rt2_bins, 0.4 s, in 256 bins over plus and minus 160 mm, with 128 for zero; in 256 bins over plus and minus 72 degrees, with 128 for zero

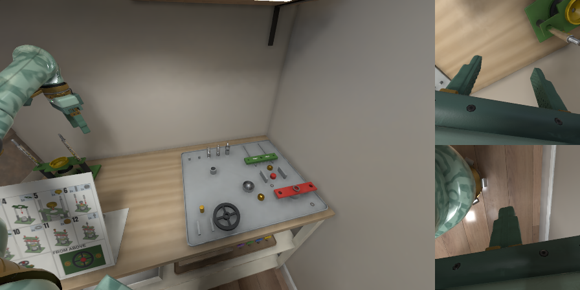R 150 -289 466, 20 -5 -98, 66 -73 17, 0. L 408 677 1131, 0 0 -100, 19 98 0, 72. Base. Head 20 38. Camera 136 31 1417, 74 27 -61, 34 -94 0

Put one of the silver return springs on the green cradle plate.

0 128 128 128 128 128 128 255 137 106 133 129 136 104 95 128 128 128 128 128
